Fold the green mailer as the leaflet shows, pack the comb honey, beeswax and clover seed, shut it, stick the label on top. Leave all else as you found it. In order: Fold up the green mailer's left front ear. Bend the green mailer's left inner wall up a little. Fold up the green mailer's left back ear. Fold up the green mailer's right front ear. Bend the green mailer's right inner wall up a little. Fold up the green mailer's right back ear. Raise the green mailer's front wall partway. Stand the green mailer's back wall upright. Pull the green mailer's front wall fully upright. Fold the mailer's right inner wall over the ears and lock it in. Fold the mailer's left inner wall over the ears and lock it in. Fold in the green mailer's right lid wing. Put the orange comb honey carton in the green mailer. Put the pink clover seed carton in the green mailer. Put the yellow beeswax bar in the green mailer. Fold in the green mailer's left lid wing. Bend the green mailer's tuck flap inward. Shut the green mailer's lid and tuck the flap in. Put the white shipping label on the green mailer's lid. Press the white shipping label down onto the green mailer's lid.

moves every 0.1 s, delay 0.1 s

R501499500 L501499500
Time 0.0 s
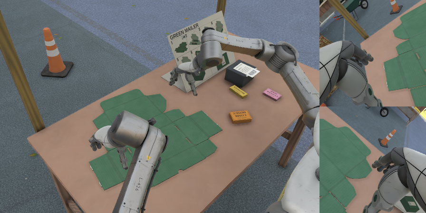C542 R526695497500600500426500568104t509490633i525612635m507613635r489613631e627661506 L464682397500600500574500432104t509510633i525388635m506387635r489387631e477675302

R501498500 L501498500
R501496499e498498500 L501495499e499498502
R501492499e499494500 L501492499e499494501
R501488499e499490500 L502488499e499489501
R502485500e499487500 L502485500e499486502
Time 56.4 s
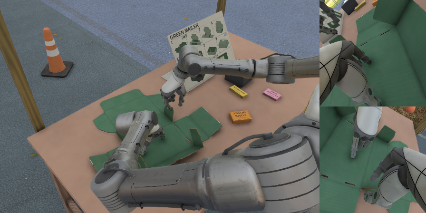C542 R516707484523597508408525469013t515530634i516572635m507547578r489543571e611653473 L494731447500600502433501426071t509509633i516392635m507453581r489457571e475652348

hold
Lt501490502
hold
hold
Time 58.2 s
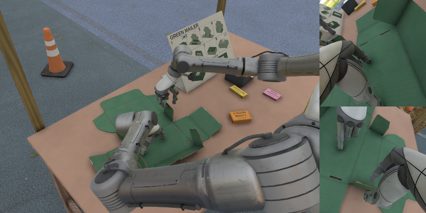C542 R512713491523597508408525469013t515530634i516572635m507547580r489543571e604652472 L494731447500600502433501426070t509508634i516391635m507453581r489457571e475652348

Rt500503500i500495500 Lt501492502
Rt500503500i500495500
Ri501495500
Rt501503500i501495500
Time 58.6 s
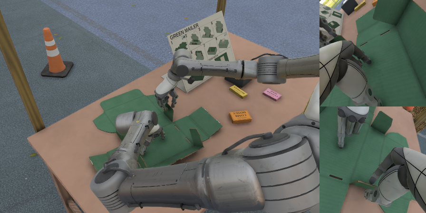C542 R511717491523597508408524469005t516535634i517565636m507547580r489543571e604653471 L494731447500600501433501426071t509509633i516391635m507453581r489457571e475652348

Rt501503500i501495500
Rt500503500i500495500 Lt501491502
Rt500503501i500495500
Rt500503501i500496500
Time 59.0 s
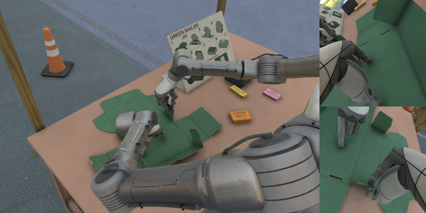C542 R511717491522597508408524469000t517538634i518559636m507547580r489543571e604653471 L494731447500600501433501426071t509509633i516392635m507453581r489457571e475652348

Rt501505500i501498500
Rt501508497i502491497m500500499r500500499
Rt501516494i503483493m500500497r500500497
Rt502522490i504476488m500500496 Lt502490503
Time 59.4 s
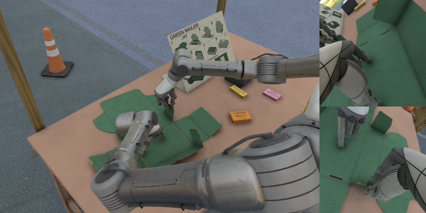C542 R511717491522597508408524469000t517540635i518557636m507547580r489543571e604653471 L494731447500600501433501426071t509509633i516391635m507453581r489457571e475652348

Rt502522491i504477489r500500497
Rt502522491i504477490m500500497r500500497
R503498496t502522491m500500497r500500497
R506496487502499500500t502522491m500500497r500500497 Li501513503
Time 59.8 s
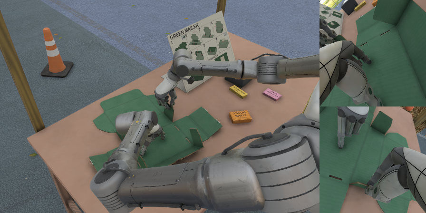C542 R511717491522597508408524469000t517541634i518556635m507547576r489543567e604653471 L494731447500600501433501426070t509509633i516391635m507453581r489457571e475652348

R510495480504499501500t502522491m500500497r500501497
R513496477504499501500t502522491m500500497r500501497
R514498476503499501500t502522491m500500497r500501497
R514500475503499500500t502522491m500500497r500501498
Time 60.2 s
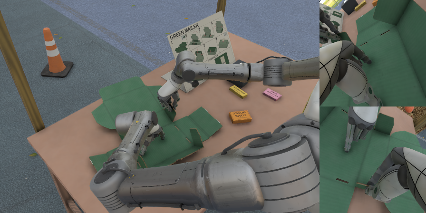C542 R514715485520597513408523469000t517541634i518555636m507547572r489544563e611657471 L494731447500600501433501426070t509508634i517391635m507453581r489457571e475652347

R514502475504499500500t502522491m500501498r500501498
R514505476504499501500t502522491m500501498r500501499
R513508478505498501500t502522491m500501499r500502499 Lt501491502
R511512480506498501500t502522491i504476489m500501499
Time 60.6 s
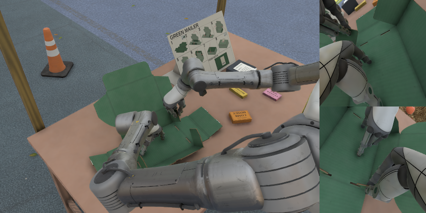C542 R520716476518597519408523469000t517541634i518556636m507548569r489545561e619662468 L494731447501600501433501426070t509508634i517391635m507453581r489457571e475652347

R509516482506498502500t502521491 Lt501492502
R508519485505498501500t502521491
R505518490504499501500t502522491 Li499513502
R503517494t503522491 Lt501491502
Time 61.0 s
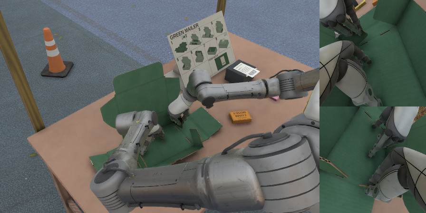C542 R523722471514595528408523468000t517541634i518555636m507549568r489547560e625667464 L494731447500600501433501426070t509509633i517392635m507453581r489457571e475652348

R502514498501500500500t503522491i504478490
Rt503522491
Rt503523491 Li501512503
Rt503523491
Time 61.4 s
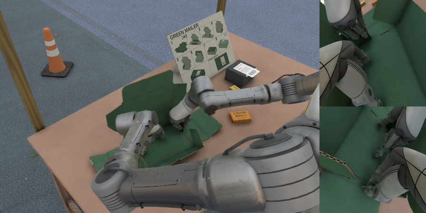C542 R524726469513594530408523469000t517540634i518554635m507549568r489547560e626669462 L494731447500600502433501426071t509509633i516392635m507453581r489457571e475652348

Rt503523491
Rt503523491 L499513496t501492502i501511502
Rt503523491 L499508496t501493502i501510502
Rt503523491i504479491 L500503496
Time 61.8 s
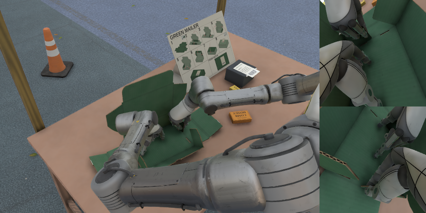C542 R524726469513594530408523468000t517540634i518554635m507549568r489547560e626669462 L494731447500600501433501426070t509508633i516391635m507453581r489457571e475652348

Rt503523491i504480491 L500497497
Rt503524491 L499485497t501496500i501509502
Rt503524490 L496468496t501496499i500506500
Rt503524490 L496463497t501495499i500504499e485480496
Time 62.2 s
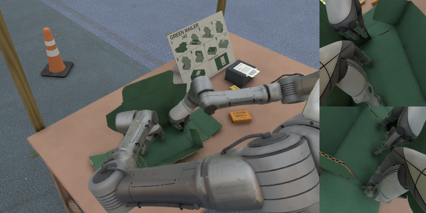C542 R524726469513595530408523468000t517539634i518553635m507549568r489547560e626669462 L494729446499600499433499426060t510502635i517400637m507453581r489457571e474651347

Rt503524490 L498477498t501493499i499506498
R501504501t503524490 L500490499t502491500i500508499
Rt504524491 L501495499t502490500i500509500
Rt504524491 L501495499t502490500i500510500
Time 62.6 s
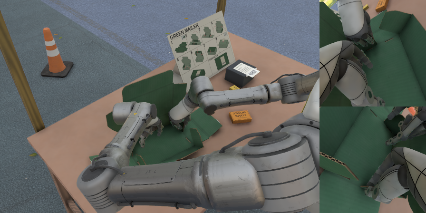C542 R524726469513595530408523468000t517539634i518553635m507549568r489547560e626669462 L493718445499600499433498426049t511495634i516407635m507453581r489457571e470645345

Rt504524491i504482492 L501495499t502490500i500510500
Rt504524491 L501495499t502490500i500511500
Rt504525491 L501495499t501491500i500511500
Rt504525491 L502495499t501493500i500505500
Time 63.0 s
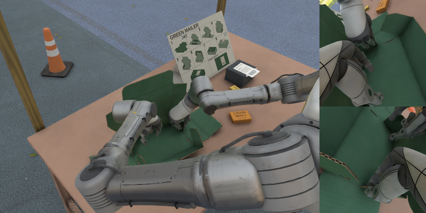C542 R524726469513595530408523468000t517539634i518553635m507549568r489547560e626669462 L493716445499600499433498426030t513482634i516419636m507453581r489457571e469644344

Rt504525491 L502495499t501493500i500505500
Rt504525490 L501495499t499500499i500504499m500500499
R501504501 L501495499t500491498i501514497m500500497r500500498
L501495499t500499500i500502500m500501500r500500501
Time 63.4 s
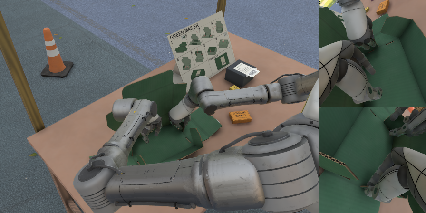C542 R524726469513595530408523468000t517539634i518553635m507549568r489547560e626669462 L493714444499600499433498426019t514474634i517427635m507453580r489457571e468643343

L501495499t500498501m500500501r500500501
L500495499i499495501r500500501
L501495499t501493499i501507498m500500499r500500498
L501495499t500499500i499499500m499500500r500500499
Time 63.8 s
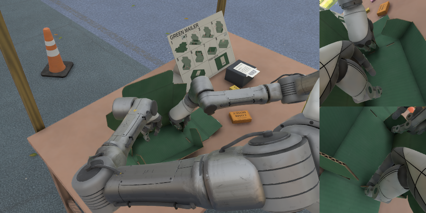C542 R524726469513595530408523468000t517540634i518553635m507549568r489547560e626669462 L493712444499600499433498426015t515473634i517429635m507453580r489457572e468642343

L501495499t500499500m499500500
L501495499i499495501m500500501r500500501
L501495499
L501495499
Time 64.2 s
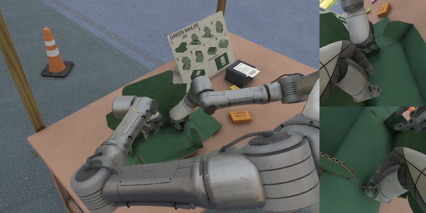C542 R524726469513595530408523468000t517540634i518553635m507549568r489547560e626669462 L493710444499600499433498426013t515470634i516429635m506453580r489457571e467642342

L501495499
L501495499
L501495499
L501495499
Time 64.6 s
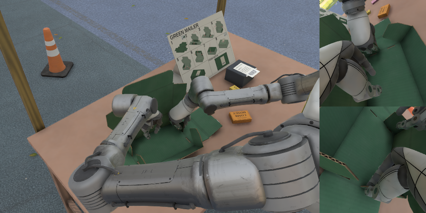C542 R524726469513595530408523468000t517540634i518553635m507549568r489547560e626669462 L494708443499600499433498426013t515470634i516429635m507453581r489457571e466641342

L501495499
L501496499
hold
hold
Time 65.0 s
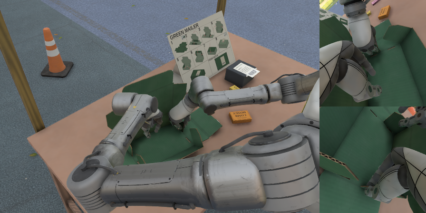C542 R524726469513595530408523468000t517540634i518553635m507549568r489547560e626669462 L494707443499600499433498426013t515470634i516429635m507453581r489457571e466640341

hold
L501499500
L500499498499500501500
L493497484497501503500
L486496469494502506500
L483495460492503508500
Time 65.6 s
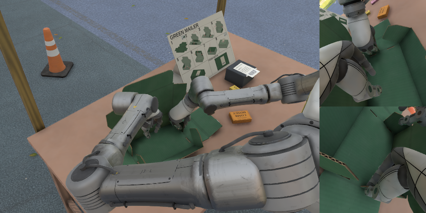C542 R524726469513595530408523468000t517540634i518553635m507549568r489547560e626669462 L493706441497600497433496426013t515470634i516429635m507453581r489457571e465639340

L483496460491503508500
L485499465492502507500
L488503471493502505500
L493511482495501503500
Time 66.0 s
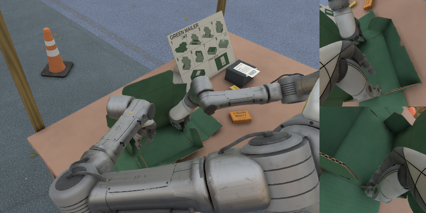C542 R524726469513594530408523468000t517540634i518553635m507549568r489547560e626669462 L485705425486598487432481430013t515470634i516429635m507453581r489457571e460633331

Ri503483492 L496518492t500498500i500501500
L500522498499500501500t501495500i500504500
L500520499t501495500
L501512500t501496500i500504500
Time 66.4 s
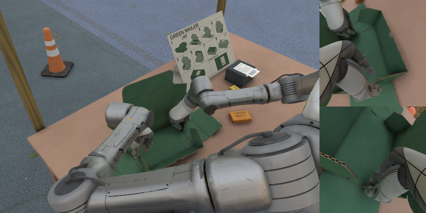C542 R524726469513594530408523468000t517540634i519554635m507549568r489547560e626669462 L483711419483597483431476431011t515469634i516430635m507453581r489457571e461635329

L501504500t500496500i500504500
Li500504500
Lt501496500i501504500
Lt501496500i501505500
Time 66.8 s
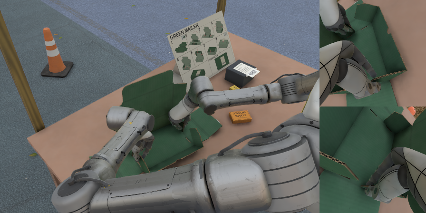C542 R524726469513594530408523469000t517540634i520554635m507549568r489547560e626669462 L483714419483597483432475431003t516463634i517435635m507453580r489457571e462637329

Rt506525490i502482492
Lt500496500i500504500
Lt500496500i500505500
R501503501500500499500
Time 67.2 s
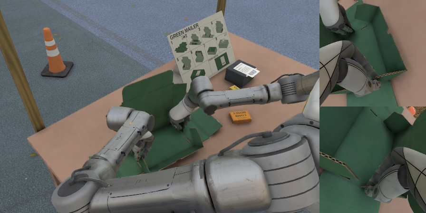C542 R524726469513594530408523469000t517540634i518554635m507549568r489547560e626669462 L483714419483597483432475431000t517459634i518440636m507453580r489457571e462637329

Lt500497499i501504499
Lt501489496i502510496m500500497r500500498
Lt502482492i503517492r500500497
Lt502480492i503518492m500500496r500500497
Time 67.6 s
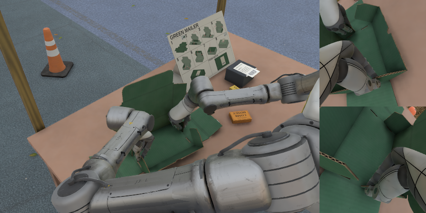C542 R524726469513594530408523468000t517540634i518554635m507549568r489547560e626669462 L483714419483597483432475431000t517458634i518442636m507453579r489457570e462637329

Lt502480492i504519492m500500497r500500497
L500499502500499500500t502480492m500500497r500500497
L497502508502494498500t502480492m500500497r500500497
L493504514505489496500t502480492m500500497r500500497
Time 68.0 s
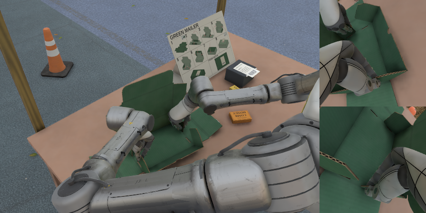C542 R524726469513594530408523468000t517540634i518554635m507549568r489547560e626669462 L483715420483597483432476430000t517458634i518443635m507453575r489457566e462637329

L491507515506485495500t502480492i503517492m500500497r500499497
L490510514507483496500t502480492m500500497r500499497
L491511512507483496500t502480493m500500497r500499497
L493511510506484495500t502480492i503516493m500500497r500499498
